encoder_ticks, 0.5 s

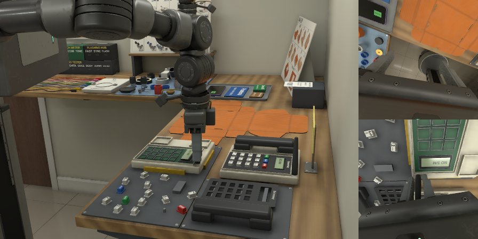R joints 95 15 -111 81 -71 8 153, 579 -154 853, 0 0 -100, -5 100 0, 20. L joints -46 135 44 106 -71 25 143, 495 396 1029, 0 0 -100, 0 -100 0, 110. Torso joints 700. Base. Camera 691 -1047 1240, -16 94 -31, 99 15 -5
3132,2223,784,2969,1235,2139,3789,20,1524,3579,2554,3255,1241,2331,3673,110,700,0,0,2048

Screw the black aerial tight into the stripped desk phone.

3189,2202,666,2997,1341,2195,3087,20,1522,3579,2554,3256,1242,2329,3674,110,701,0,0,2048
